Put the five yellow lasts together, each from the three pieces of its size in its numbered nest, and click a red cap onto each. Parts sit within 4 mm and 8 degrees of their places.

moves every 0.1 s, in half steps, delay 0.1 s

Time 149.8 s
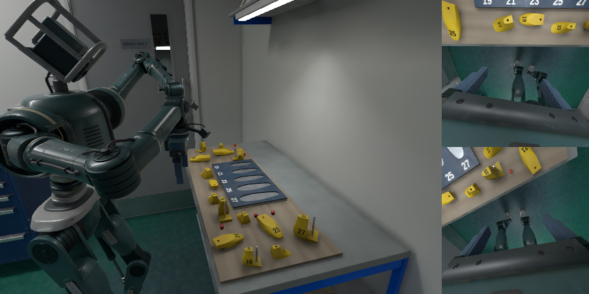C522 R461596426500600500500500400110e441557356 L449593507500600500499500400110e406511563

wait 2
R500498500e500504500 L500498500e496506501
Re501508502 Le494512500
Re501510502 Le489518501
Re501512502 Le489522501
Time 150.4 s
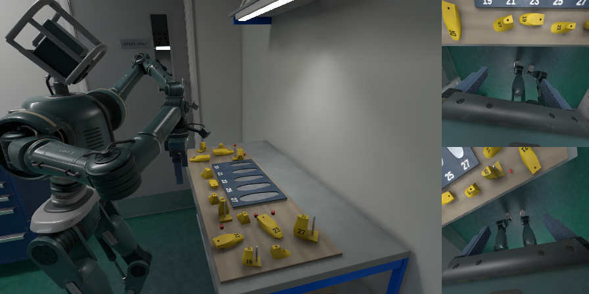C522 R461596426499600500500500400110e441558356 L449593507500600500499500400110e405513563

Re503516505 Le487526500
Re503518505 Le487530500
Re503520505 Le487532500
Re502518507 Le488532499
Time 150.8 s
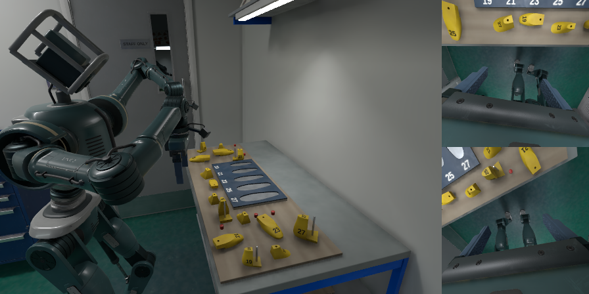C522 R461596426500600500500500400110e441562357 L449593507500600500499500400110e402518564

Re502518507 Le488532499
Re502520507 Le488532497
Re502520507 Le490530497
Re500516506 L500502500e492526498
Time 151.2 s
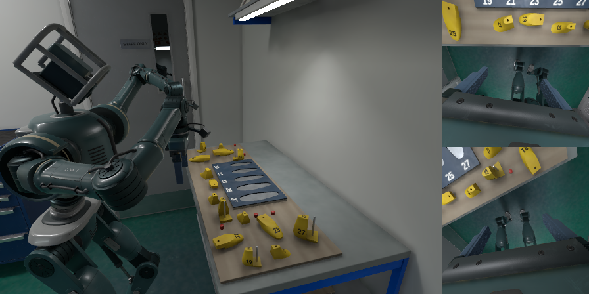C522 R461596426500600500500500400110e442566358 L449593507500600500499500400110e400525563

R500500500e501512504 Le495522496
Re501510504 Le495516496
R500502500
hold
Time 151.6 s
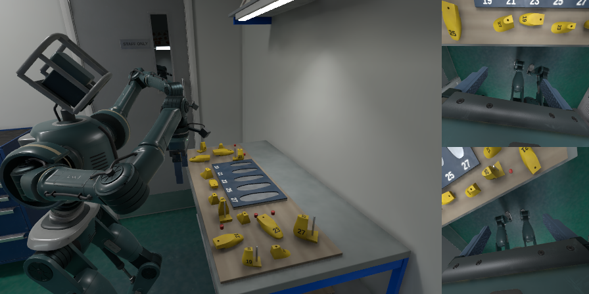C522 R461596426499600500500500400110e442569359 L449593508500600500499500400110e398530563

hold
hold
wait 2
B503501502
B513503510
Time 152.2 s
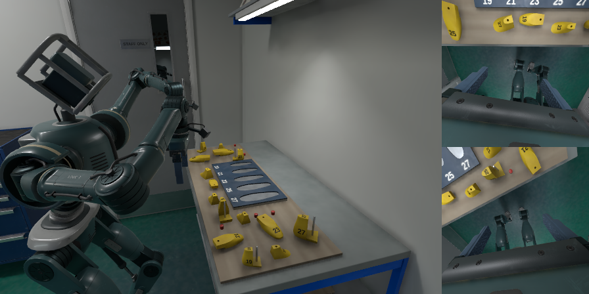C522 R461596426500600500500500400110e442569359 L449593507500600500499500400110e398530563

B527507521
B541512532
B551515540
B556517545
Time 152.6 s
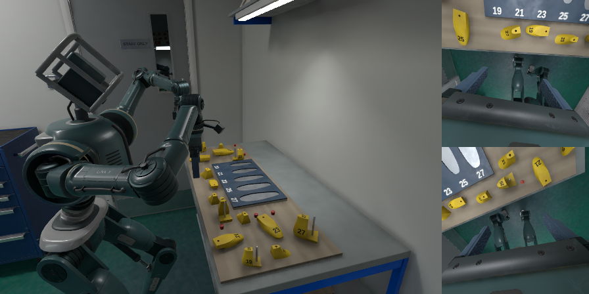C522 R475596436500600500507500400110e457569366 L457593517501600500506500400110e402530567

B557517545
B552515541
L500500500 B543512534
B531509525
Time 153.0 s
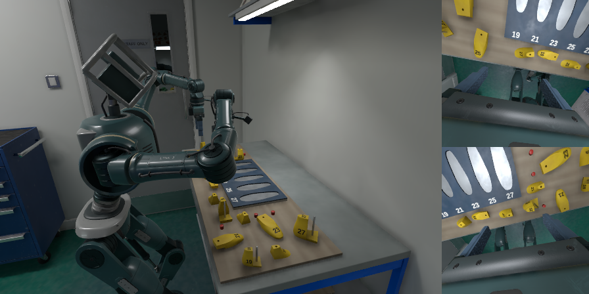C522 R500596459499600499519500402110e490569387 L471593536500600500519500402110e410530579

B516505513
hold
hold
hold
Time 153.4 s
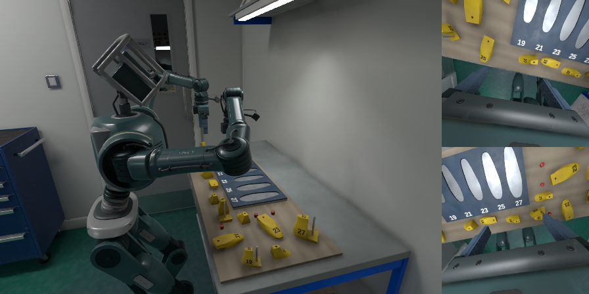C522 R505596465499600499523500403110e502569396 L474593541500600500522500403110e412530584

hold
hold
hold
hold
L502500501
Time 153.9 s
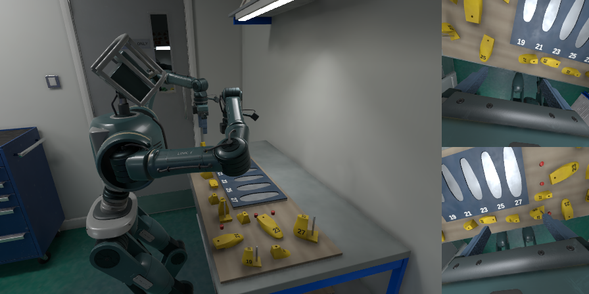C522 R505596465500600500523500403110e501569395 L474593541500600500522500403110e412530583

L510500503500500496500
L524500507500502488500
L540500511499504481500
L555498517500506472500e493504505
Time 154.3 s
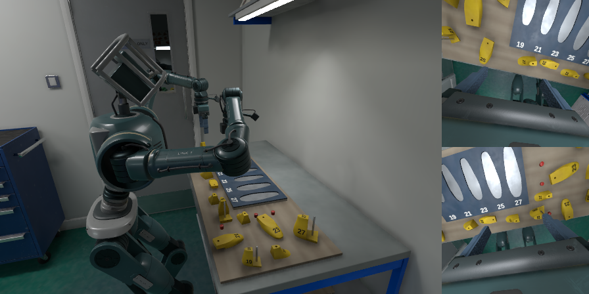C522 R505596465500600500523500403110e501569395 L476593542503600500522499402110e412530584

L568494522500510463500e487504506
L581486528501512457500e486508508
L591478533504516452500e488512509
L597468539508520445500e484512512
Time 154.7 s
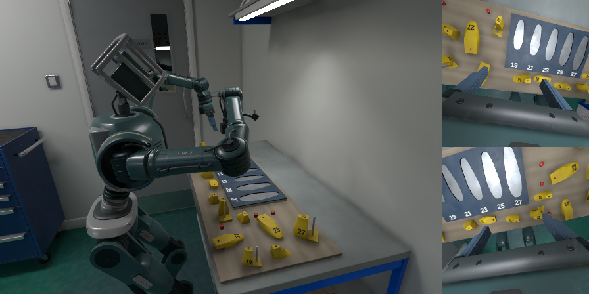C522 R505596465500600500523500403110e501569395 L490592546528596499515495401110e410531585

L600454543511524440500e481514512
L596442541516526435500e481516512
L590432540521530434500e481518512
L580422537529534433500e483518513
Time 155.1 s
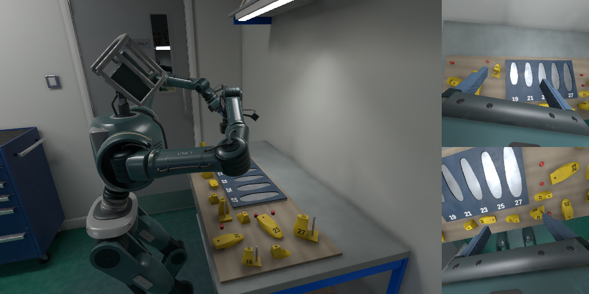C522 R505596465500600500523500403110e501569395 L511583555565576498497501400110e407534587

L566418533533538434500e480520514
L549418523539540435500e480520514
L531422511543540437500e480522514
L513430498544542442500
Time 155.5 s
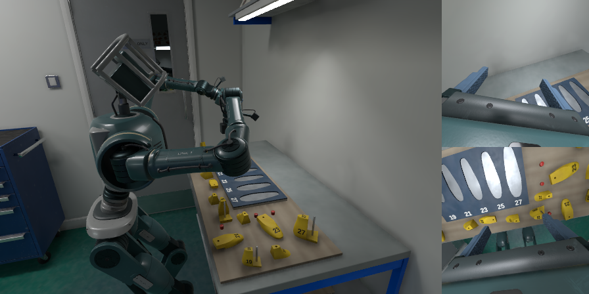C522 R505596465500600500523500403110e501569395 L525566562591540491477531408110e404538590

L496446491547544446500
L484460484547546449500
L472476477546546455500e486524513
L461492471546544459500e488528514
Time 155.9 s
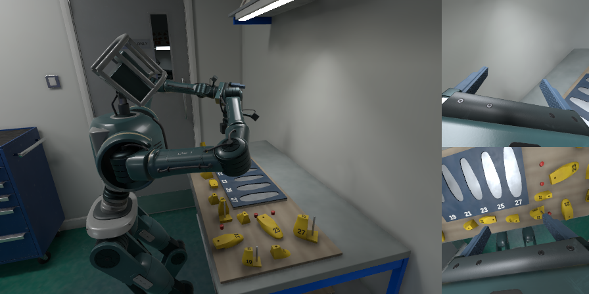C522 R505596465500600500523500403110e501569395 L525555560594509468471569434110e400542592

L454508472543542465500
L451520472540540470500
L450528474534538476500
L450532479532536479500
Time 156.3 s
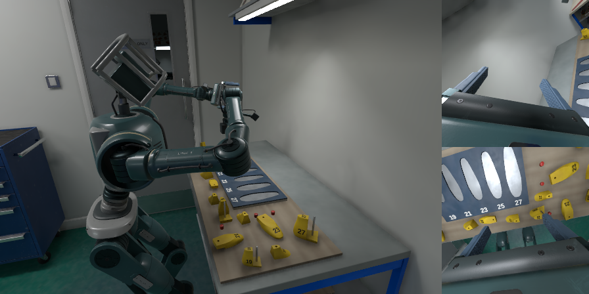C522 R505596465500600500523500403110e501569395 L516555554581500442477592469110e397547595

L454532483528532484500
L460532486523526488500
L466528490517520491500
L475522495513516494500
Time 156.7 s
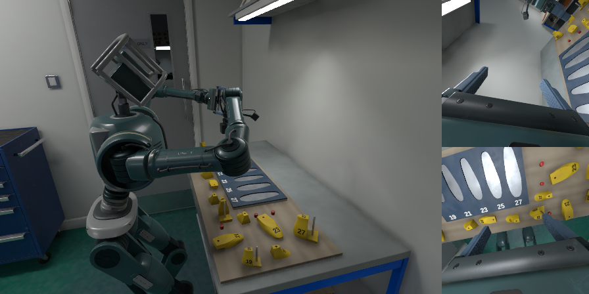C522 R505596465500600500523500403110e501569395 L506562551566505425485599494110e396549596

L485514498508510498500
L494506499
L499500497500502500500
hold
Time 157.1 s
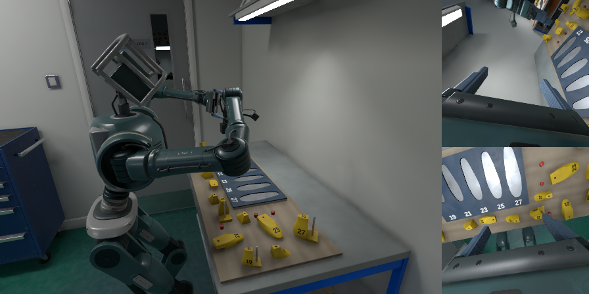C522 R505596465500600500523500403110e501569395 L503566550560508421488599501110e395550596

L500500500
hold
hold
L496500502501500498500
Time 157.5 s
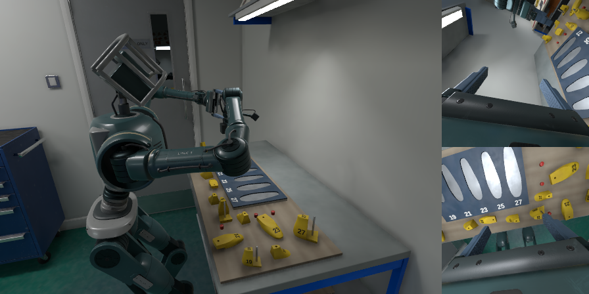C522 R505596465500600500523500403110e501569395 L503566550560508420488599501110e395550596

L492502507504502498500e491512504
L485504510504504498500e488516505
L480508511506504497500e486516504
L474512513508506498500e479518504
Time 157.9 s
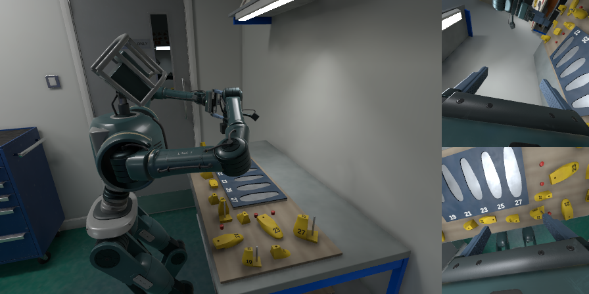C522 R505596465500600500523500403110e501569395 L501566550559509420489599503110e394552597

L470514513509508496500e481524505
L466520515512510495500e478530506
L464526514514512496500e480534507
L463532513514514499500e484538507
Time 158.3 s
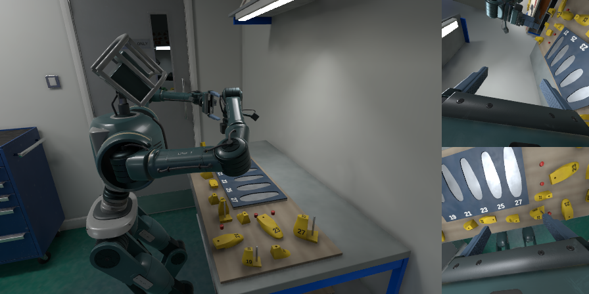C522 R505596465500600500523500403110e501569395 L495569554555513418492599511110e389557598

L462540511516514500500e483542506
L463548509518516501500e487546506
L465554505520518502500e496548507
L469560503521520503500e507554508
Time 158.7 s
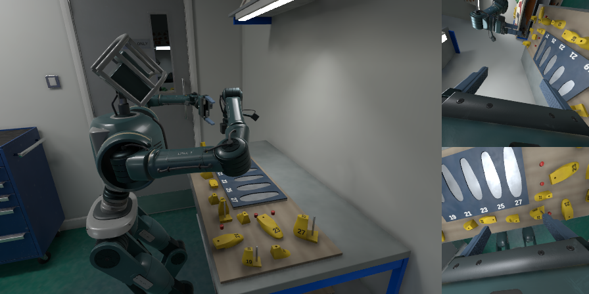C522 R505596465500600500523500403110e501569395 L487577556547522414495597523110e386566599

L472564500525522505500e511554509
L476568498527522506500
L481570496530522508500e527550506
Re498498499 L489568496534524510500e538548506
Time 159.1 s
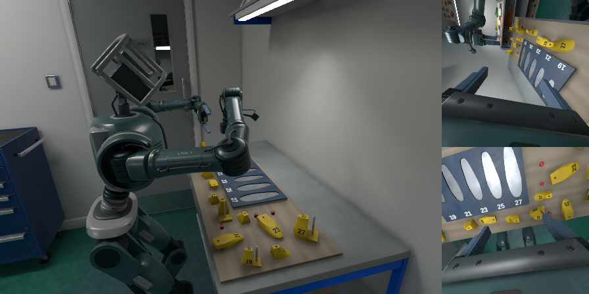C522 R505596465500600500523500403110e501569395 L481591556532539414496592540110e388576600

L497564498536524509500e545540505
L502562501541524509500e551530504
L508556507543520509500e555522501
L512546511543518509500e556512499
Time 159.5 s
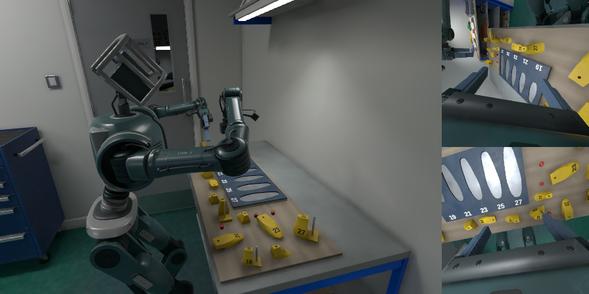C522 R505596465500600500523500403110e501569395 L479605556515561423499578562110e397584601

L514538515546516508500e554504498
L519528520547512506500e555496497
L521518524545508505500e553490496
L524508527544506504500e550486494
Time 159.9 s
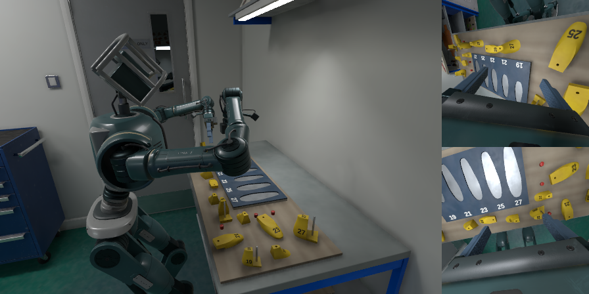C522 R505596465500600500523500403110e501569395 L482613559503584446504554584110e409586601

L523500529545506502500e548484493
L524494527541504500500e541480493
L522490526537502500500e536480493
L520486525532500500500e532478493
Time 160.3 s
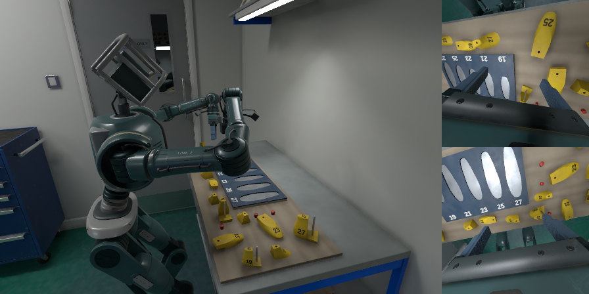C522 R505596465500600499523500403110e501569395 L487614565499597475506525597110e419582600

L515484522528498500500e524480495
L512484519522498498500e517484494
L509488512517498498500e512488495
L505494507510500499500
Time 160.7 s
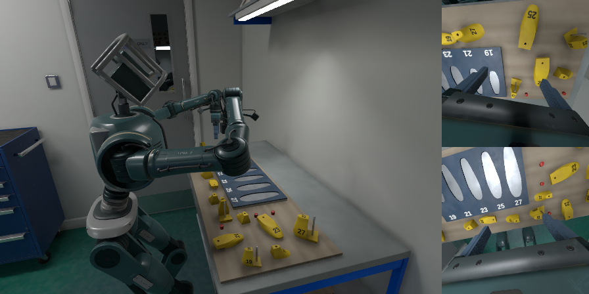C522 R505596465500600500523500403110e501569395 L491611569499600493506507600110e424578598

L503496502504500500500
L502498501
hold
hold
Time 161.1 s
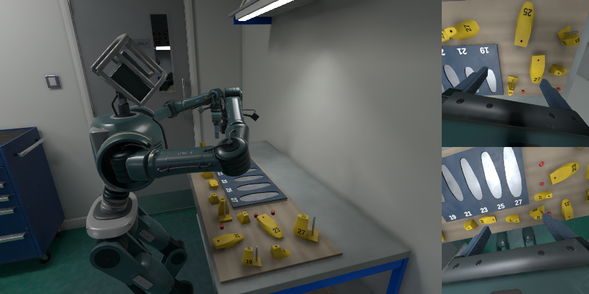C522 R505596465500600500523500403110e501569395 L492609570500600500505500600110e426577598

hold
hold
L498500499
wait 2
R499502497500502500460 L504502500500500500460
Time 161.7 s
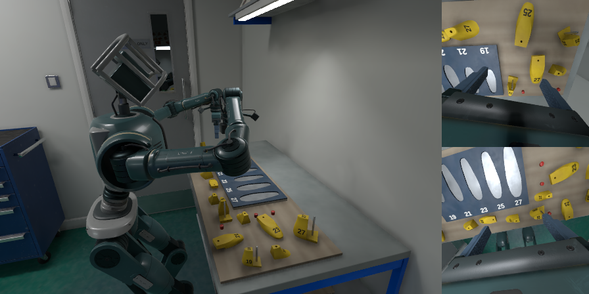C522 R505596465500600500523500403110e501569395 L491609570500600500505500600110e425577598

R493516484500512500460e494496478 L522510501500500500460
R486530472500528500460e487488458 L546522501500502500460
R485536466500550500460e478466446 L576534500501502498460
R483538465502568501460e473460443 L598544501501504498460
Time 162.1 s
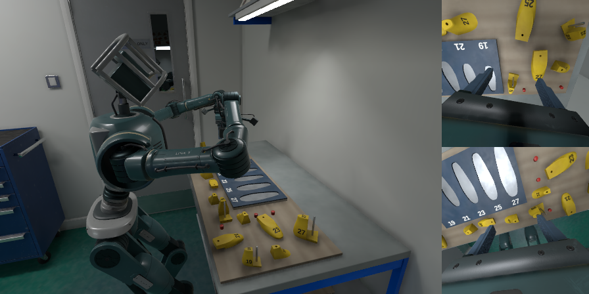C522 R503600461500600499508499400083e500568391 L498612571500600500506500600086e429578597

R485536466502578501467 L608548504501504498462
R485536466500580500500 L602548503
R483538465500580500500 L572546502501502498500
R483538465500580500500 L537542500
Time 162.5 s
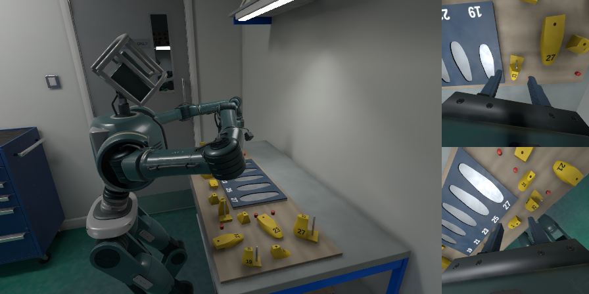C522 R500608454500600500454500411047e495564380 L519622571500600500508500600050e445580588

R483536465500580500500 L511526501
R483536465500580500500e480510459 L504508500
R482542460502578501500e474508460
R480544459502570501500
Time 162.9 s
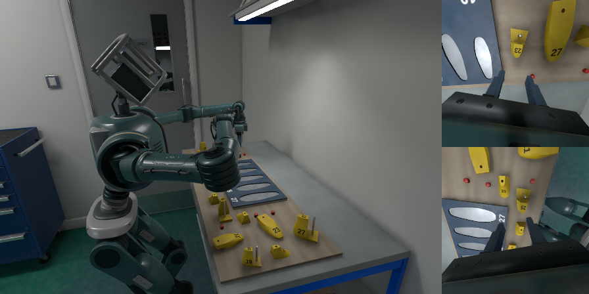C522 R496616446500600500412500452045e492566372 L522627571500600500508500600043e449582585

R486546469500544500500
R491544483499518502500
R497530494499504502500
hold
